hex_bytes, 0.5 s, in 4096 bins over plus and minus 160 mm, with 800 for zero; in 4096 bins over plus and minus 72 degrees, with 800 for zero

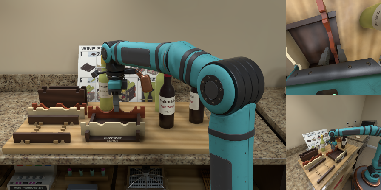R -105 470 1098, 0 100 0, 0 0 100, 26. Camera 1450, 0 36 93, 100 0 0

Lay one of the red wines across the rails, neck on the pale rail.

66C96523680B809800673
